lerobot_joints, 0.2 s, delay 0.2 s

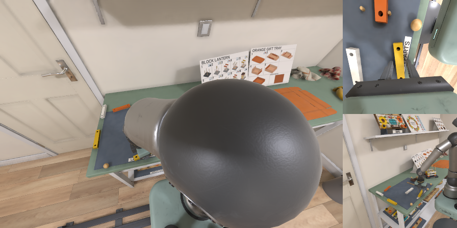R joints 66 -10 105 140 15 39 105, 262 211 22, 0 0 -100, -97 -22 0, 37. Torso joints 380. Base. Camera 9 133 589, 64 -15 -75, -22 -98 0
{"j1.pos": 65.7, "j2.pos": -10.0, "j3.pos": 105.5, "j4.pos": 139.6, "j5.pos": 15.2, "j6.pos": 38.8, "j7.pos": 105.2, "grip.pos": 34, "t1.pos": 380.0, "forward.pos": 0.0, "left.pos": 0.0, "turn_left.pos": 0.0}

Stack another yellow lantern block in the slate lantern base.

{"j1.pos": 65.7, "j2.pos": -10.0, "j3.pos": 105.4, "j4.pos": 139.5, "j5.pos": 15.2, "j6.pos": 38.8, "j7.pos": 105.2, "grip.pos": 0, "t1.pos": 380.0, "forward.pos": 0.0, "left.pos": 0.0, "turn_left.pos": 0.0}
